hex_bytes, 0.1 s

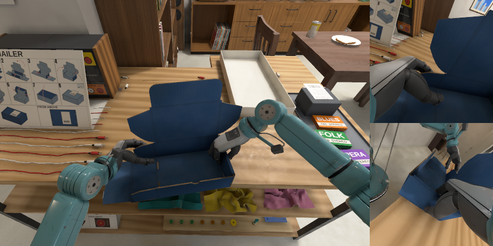R 125 523 338, 0 100 0, -100 0 -7, 3, tips 15 37 124, 22 55 125, 5 57 124. L -126 496 346, 75 58 31, 49 -16 -86, 60, tips 14 -9 124, 21 -84 125, 4 -85 126. Base. Head 0 46. Camera 554, 0 72 70, 100 0 0

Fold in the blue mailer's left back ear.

800800800800800800FFF8008008008008008008008008007988657CE80779C809616800800800800800800800800800800800800800800
